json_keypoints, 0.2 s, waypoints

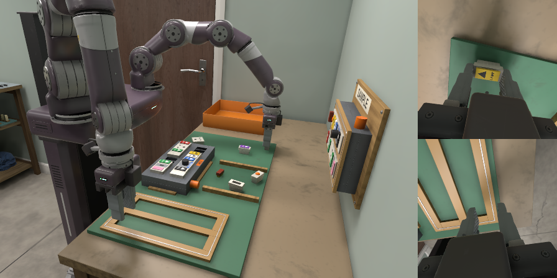R 294 -331 84, 0 1 -100, 0 -100 -1, 33. L 544 277 45, -1 1 -100, 5 -100 -1, 44. Base. Camera 630 -747 481, -28 87 -40, 95 32 3
{"right": {"points": [294.4, -331.9, 203.6, 294.2, -304.9, 83.8, 293.9, -357.6, 83.5]}, "left": {"points": [544.8, 276.4, 164.8, 545.6, 245.3, 44.6, 542.3, 309.0, 45.0]}, "base": [0.0, 0.0, 0.000]}

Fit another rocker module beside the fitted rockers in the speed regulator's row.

{"right": {"points": [294.7, -332.0, 203.6, 294.4, -304.8, 83.8, 294.2, -357.6, 83.4]}, "left": {"points": [545.3, 277.0, 169.8, 546.0, 250.9, 49.6, 543.2, 304.8, 50.0]}, "base": [0.1, 0.0, 0.000]}
